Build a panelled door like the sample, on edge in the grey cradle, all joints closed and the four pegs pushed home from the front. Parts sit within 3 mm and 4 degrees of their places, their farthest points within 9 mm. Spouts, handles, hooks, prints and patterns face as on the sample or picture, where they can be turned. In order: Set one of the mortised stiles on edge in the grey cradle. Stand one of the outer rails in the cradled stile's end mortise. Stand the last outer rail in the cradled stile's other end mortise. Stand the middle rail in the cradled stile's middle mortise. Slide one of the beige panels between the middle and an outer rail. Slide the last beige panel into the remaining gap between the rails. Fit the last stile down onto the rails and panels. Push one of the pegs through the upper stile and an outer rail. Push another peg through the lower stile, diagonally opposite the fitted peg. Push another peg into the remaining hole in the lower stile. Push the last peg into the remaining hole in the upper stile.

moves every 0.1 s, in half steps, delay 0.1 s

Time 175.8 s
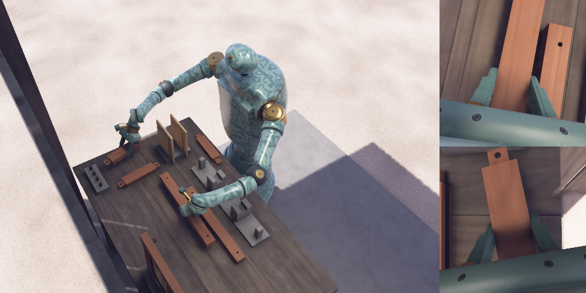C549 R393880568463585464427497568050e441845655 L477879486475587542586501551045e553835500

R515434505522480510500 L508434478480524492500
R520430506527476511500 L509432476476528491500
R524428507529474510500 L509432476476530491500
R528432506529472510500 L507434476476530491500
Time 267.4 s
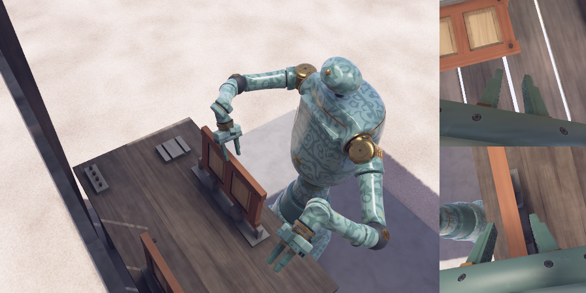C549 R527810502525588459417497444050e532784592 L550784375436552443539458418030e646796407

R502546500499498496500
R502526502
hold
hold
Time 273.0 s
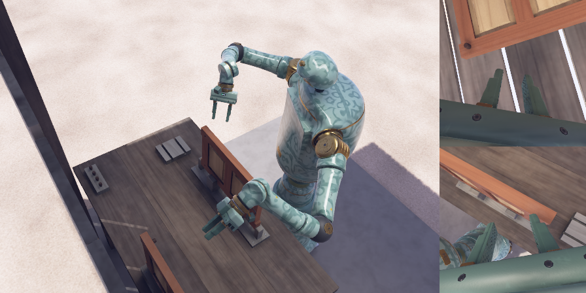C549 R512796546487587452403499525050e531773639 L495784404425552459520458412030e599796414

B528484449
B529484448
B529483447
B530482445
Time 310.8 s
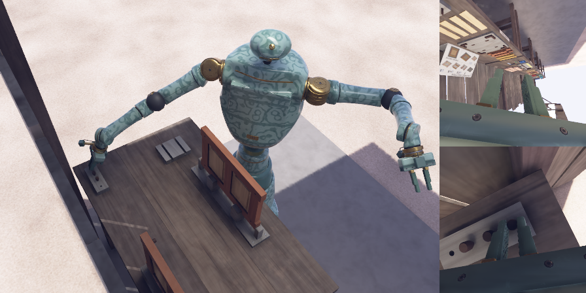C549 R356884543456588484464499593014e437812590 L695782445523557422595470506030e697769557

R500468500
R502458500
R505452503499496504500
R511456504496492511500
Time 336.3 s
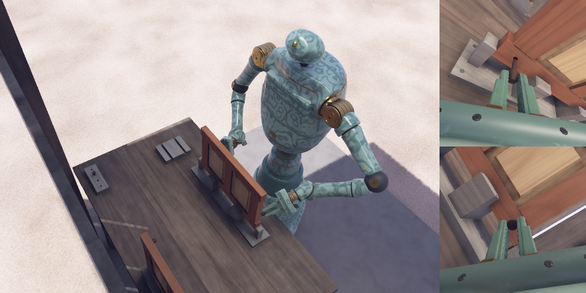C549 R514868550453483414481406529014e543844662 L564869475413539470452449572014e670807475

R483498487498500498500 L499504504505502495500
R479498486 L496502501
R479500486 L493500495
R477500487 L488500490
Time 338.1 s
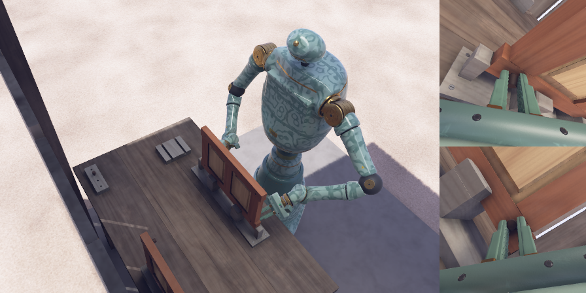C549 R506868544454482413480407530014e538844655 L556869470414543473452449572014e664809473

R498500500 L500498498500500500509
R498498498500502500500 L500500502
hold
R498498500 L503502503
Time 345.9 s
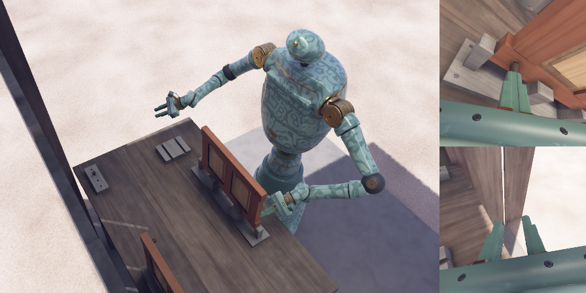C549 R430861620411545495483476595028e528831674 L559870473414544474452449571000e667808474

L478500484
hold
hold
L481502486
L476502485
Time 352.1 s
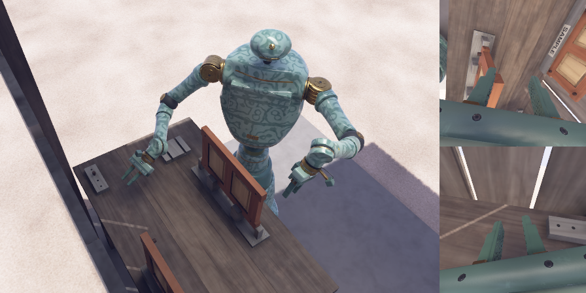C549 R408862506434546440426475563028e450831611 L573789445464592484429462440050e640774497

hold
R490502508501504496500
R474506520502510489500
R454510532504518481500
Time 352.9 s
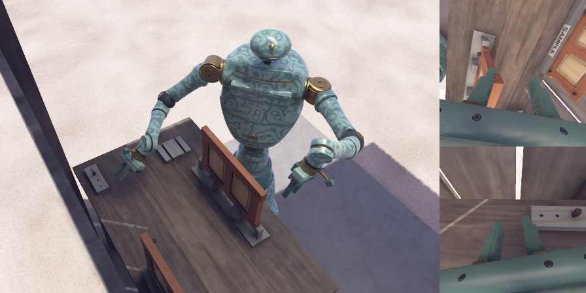C549 R395865515435560453434485573028e447828611 L573789445464592484429462440050e640774497

R431518552506528470500e477474487
R431516552508526470500
R433516551508526470500
R435516551508528470500
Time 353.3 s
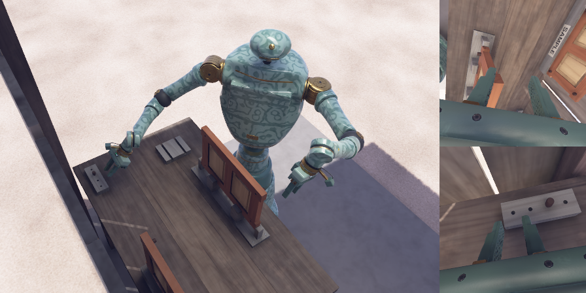C549 R381869526442575469447494584028e442823609 L573789445464592484429462440050e640774497

R441516547506526472500
R453512539506520478500
R469508527503514485500
R486502513
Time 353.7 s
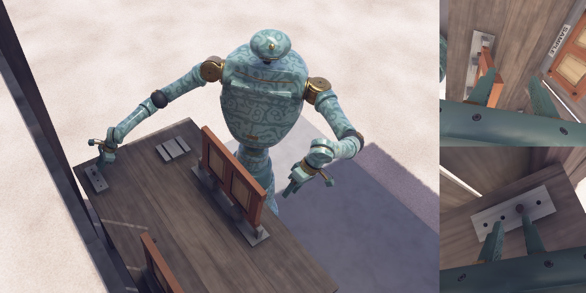C549 R369873535454587482462499592028e439818601 L573789445464592484429462440050e640774497

R495500505502502498500
hold
hold
hold
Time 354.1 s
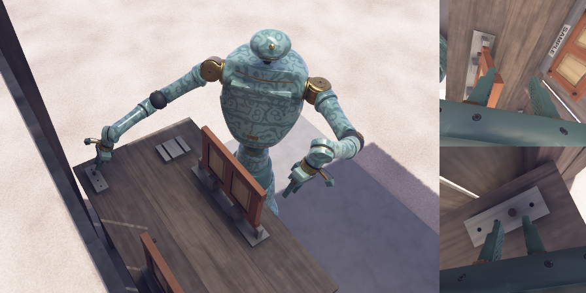C549 R367874537457589484464499593028e439817599 L573789445464592484429462440050e640774497

hold
R502498502
R501496504
hold
hold
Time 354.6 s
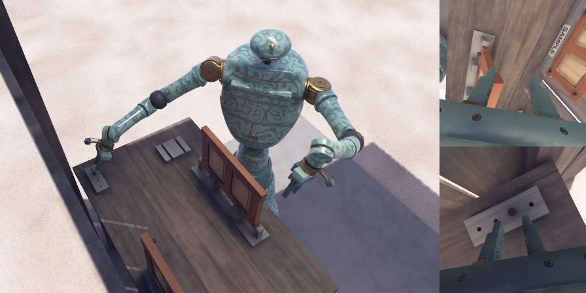C549 R367873537456589484464499593028e439817599 L573789445464592484429462440050e640774497

hold
R495512497
R487528495
R479542490
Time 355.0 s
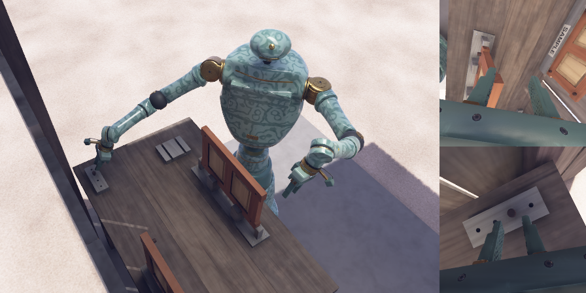C549 R366876536457589484464499593028e439817597 L573789445464592484429462440050e640774497

R478546490500500502500
R484534493
R491518498
hold
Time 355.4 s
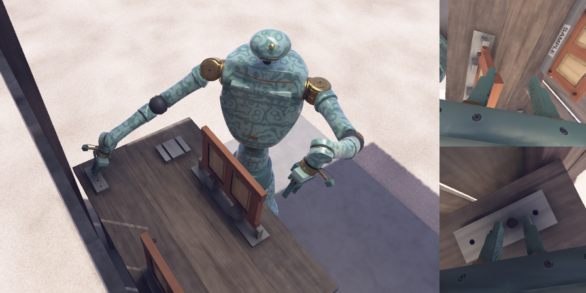C549 R362883535456588484464499593028e440816588 L573789445464592484429462440050e640774497

hold
hold
R500500500500500500471
hold
hold
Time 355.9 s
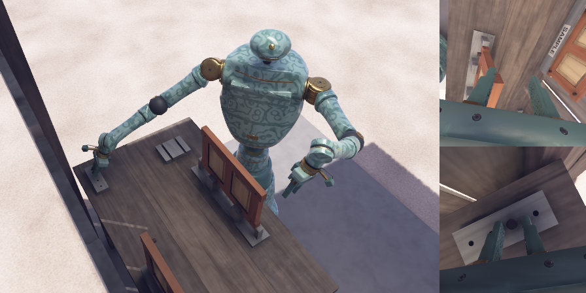C549 R362884535456588484464499593015e440816588 L573789445464592484429462440050e640774497

R500498500
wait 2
R500492500
R500482500
R500466502
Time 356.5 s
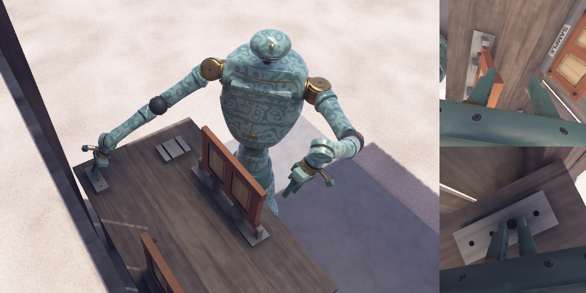C549 R362882534456588484464499593014e440816588 L573789445464592484429462440050e640774497

R502456502498500500500
R513450493495498505500
R525450484492496510500
R549450471487492517500
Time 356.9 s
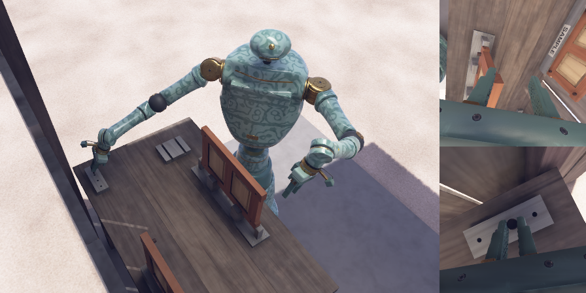C549 R363875534455587483464500593014e439816594 L573789445464592484429462440050e640774497

R567448459483486524500
R580446452480484529500
R584444451478484531500
R584444451478484531500
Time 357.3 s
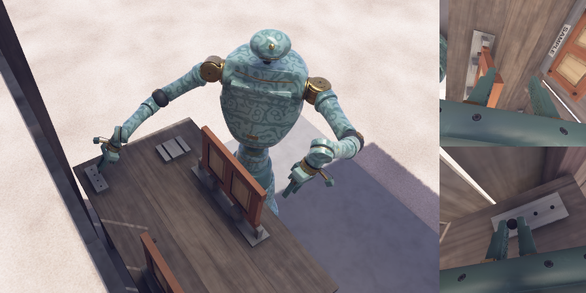C549 R377862526442574467455504589014e442822610 L573789445464592484429462440050e640774497

R586444451478484531500
R586442451476484532500
R586442451476482532500e529530512
R586442453478482531500e528528506
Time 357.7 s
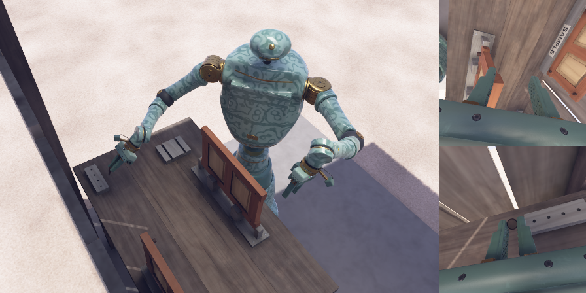C549 R393852517433556452446506584014e447827613 L573789445464592484429462440050e640774497

R588442453478484531500e531530500
R590442452476484532500e533532493
R592440452476482532500e534530489
R588442455478482531500e532526485
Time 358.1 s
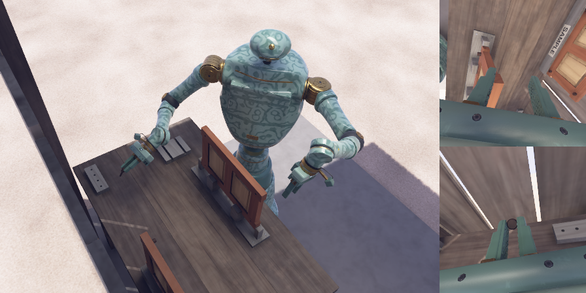C549 R410840507429532437435506576014e453833613 L573789445464592484429462440050e640774496

R583444458478484529500e527522482
R565458468483488524500e519516484
R544472476489492517500e514510487
R524486489493496508500e507504492
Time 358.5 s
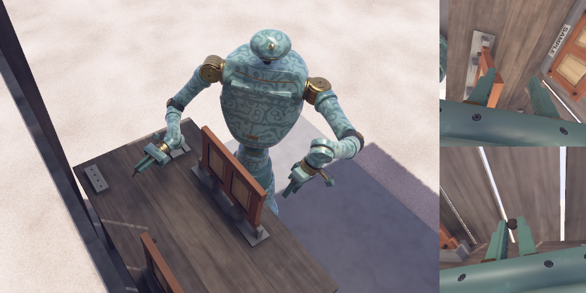C549 R427829499432508427427503568014e458838610 L573789445464592484429462440050e640774496

R507494496e502500498
Re498500500
hold
R500500502 B500500499
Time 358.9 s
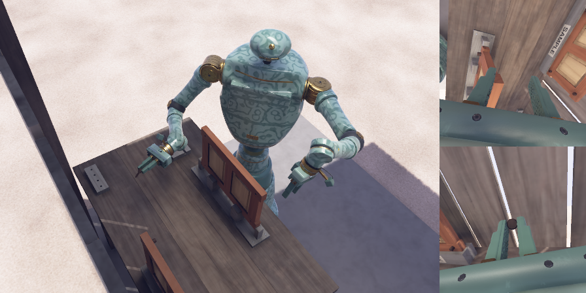C549 R430827498433504426426502567014e459838609 L573789445464592484429462440050e640774497

B497504493
B491510482
B484517469
B479524457
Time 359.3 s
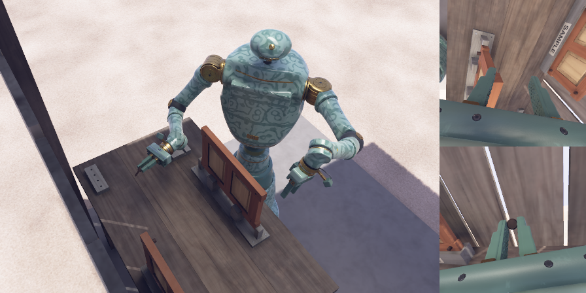C549 R429827503431504428428502569014e464838616 L570790446464592486427462442050e639774495

B474530447
B471534440
B469537436
B469538435
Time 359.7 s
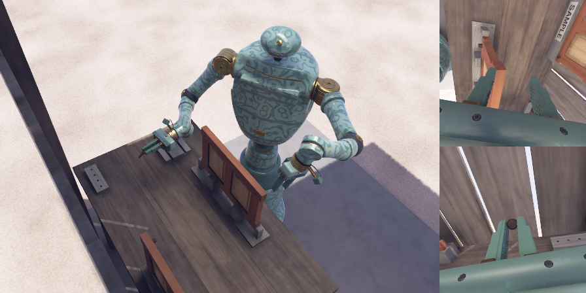C549 R431827528422504438438502578014e478838634 L563789453462592490420462453050e638774492

B470537436
B472534440
B475530447
B479524458
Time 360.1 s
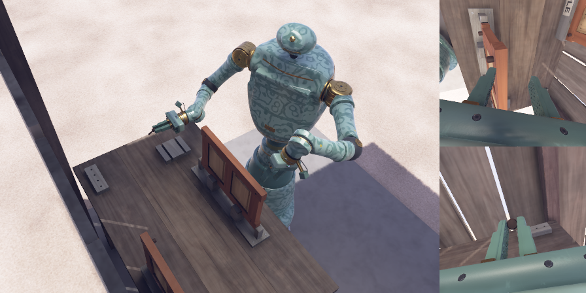C549 R439827561412504453453502588014e504838656 L555789463461592497413462468050e636774488

B485517469
B491509483
hold
hold
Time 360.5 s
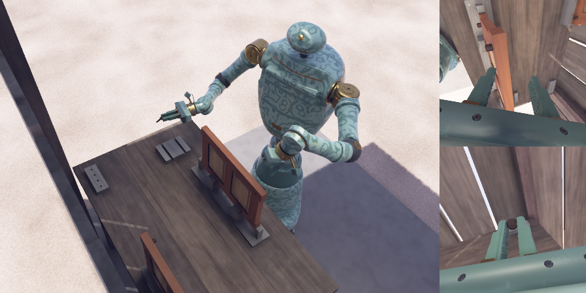C549 R445827578408504462462502592014e519838666 L552789468461592501411462476050e634774486

hold
hold
hold
R512492497502502500500 L496504509504498499500
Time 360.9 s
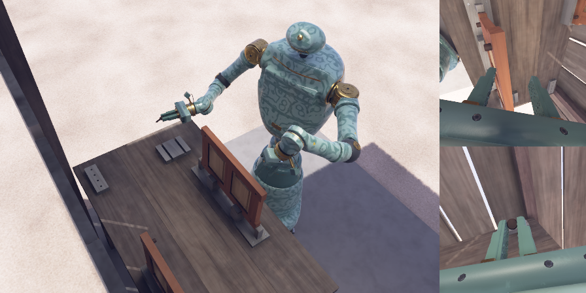C549 R445827577408504462462502592014e519838666 L551789468461592501410462476050e634774486

R525486495506504501500 L486510519509496496500
R547474490511508502500 L475518536517492494500
R568464485515512503500 L466524550523490493500
R588456481515514505500e536532441 L455532565531486491500
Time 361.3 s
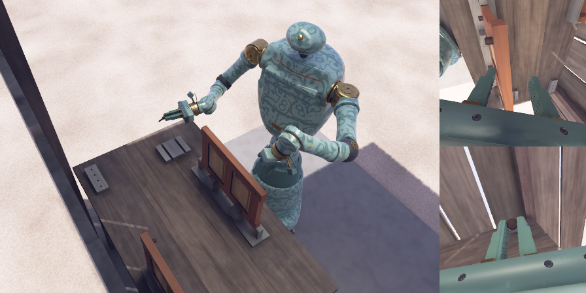C549 R450824576407505465464498593014e521840663 L549791472463593506410466471050e631774486

R600454479516512507500e543532435 L450536572534484489500
R606456477513510512500e549528442 L447538577536484488500
R608462479507508515500e549524453 L448536574534486489500
R614470478502502520500e545518472 L451532570533486491500
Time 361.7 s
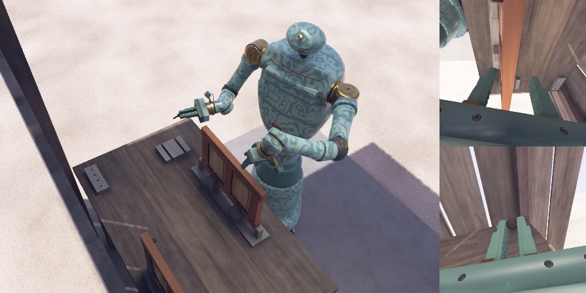C549 R469815572404505473473487595014e530847651 L539799487469592524412482456050e622775489

R616478477497496525500e539514490 L458528562529488492500
R609488475492490528500e526506507 L470518543521492493500
R604494472488484529500e512502516 L480512529513494495500
R591504468488478529500e496498521 L491504514
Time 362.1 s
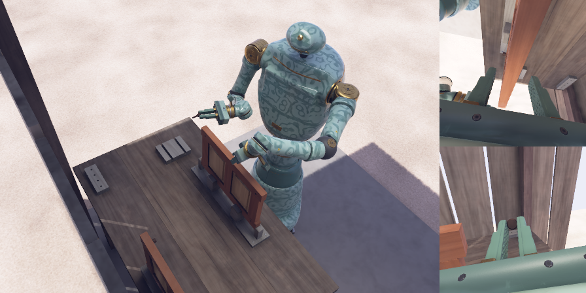C549 R492810568404489472474484595014e538850647 L530805499473587540416498447050e613778493

R576512465488474529500e484494520
R561518458488470529500
R546520455487468525500
R530522457490468521500 L500500500
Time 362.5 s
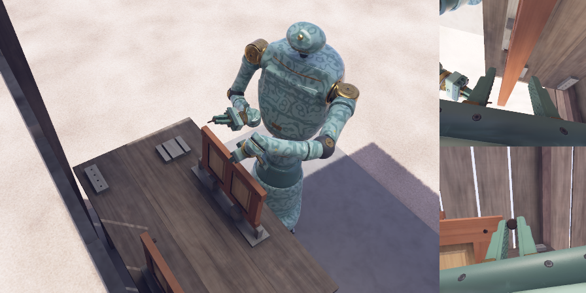C549 R509812561415467459462486591014e536849650 L529805501473587542416500445050e612778493

R518520459494472518500
R509516467497480513500
R506510478500486508500
R504504489
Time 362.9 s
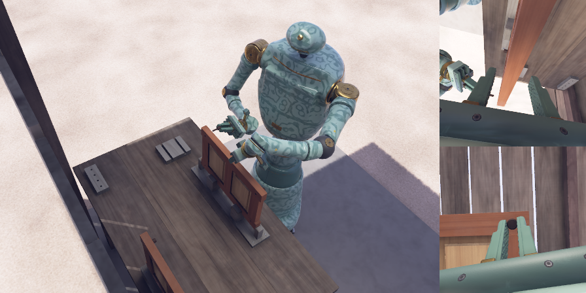C549 R513816552429454446446485583014e529846650 L529806501473587542416500445050e612778493

hold
hold
hold
L497508505
L494520509
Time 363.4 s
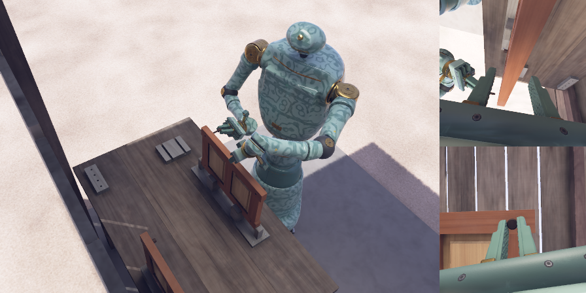C549 R514816551431454444445484582014e528846650 L529805501473587542416500445050e612778493

L487536517502500502500
L484546522
L485546524500500500500
L486540521
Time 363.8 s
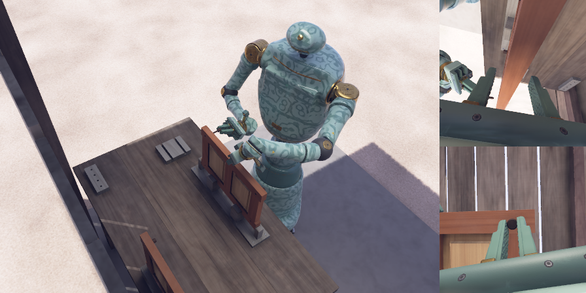C549 R514816551431454444445484582014e528846650 L527812504472586543416500445050e611783494

L491526514
L495516507
hold
hold
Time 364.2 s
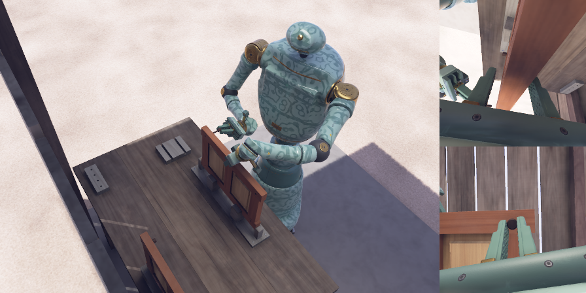C549 R514816551431454444445484582014e528846650 L525818507472586542416500445050e610786496

L500498502500500500460
L500498502500500500460
L500500500500500500460
L502500500500500500490
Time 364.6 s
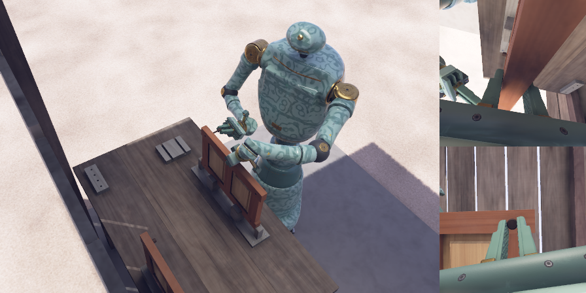C549 R514816551431454444445484582014e528846650 L525818507472586542416500445027e610786496

L502500500500500500490
R500500500 L502500500500500500490
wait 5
R493498497498500500500 L500500500
R485498495496500501500 L500502500
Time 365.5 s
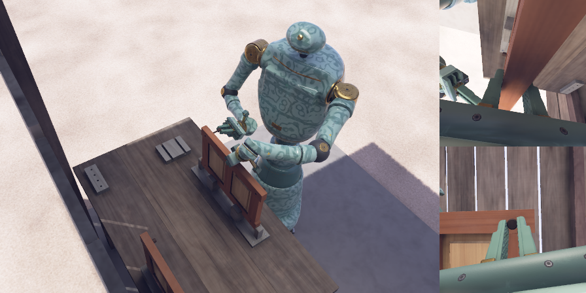C549 R513816551431454444445484582014e528846650 L525818507472586542416500445028e610786496

R479500490
R477500489
R476498485 L502502500500502500500
R474498483e482494483 L505502503500506500500
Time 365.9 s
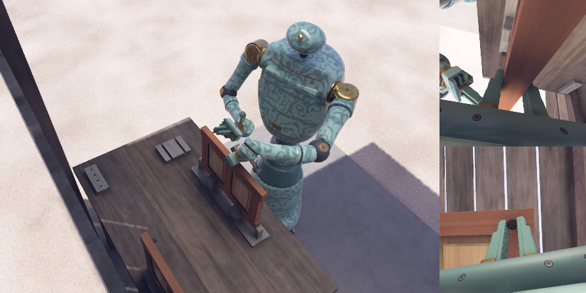C549 R509816549431452445445485582014e527845649 L524818507472586542417500444028e610786496

R472498482 L507502505
R469498480 L508502507502510500500
R469498480
R472498482
